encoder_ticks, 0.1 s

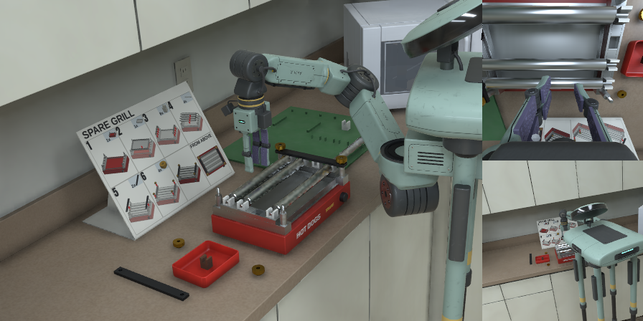R joints 62 111 -58 110 -57 109 75, 601 1 161, 0 1 -100, 26 96 1, 38. Torso joints 616. Base. Camera 32 1466 894, 35 -84 -42, -93 -35 -7
2750,3314,1383,3300,1395,3289,2906,38,616,0,0,2048

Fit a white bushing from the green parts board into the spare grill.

2853,3310,1389,3306,1398,3297,2810,38,616,0,0,2048
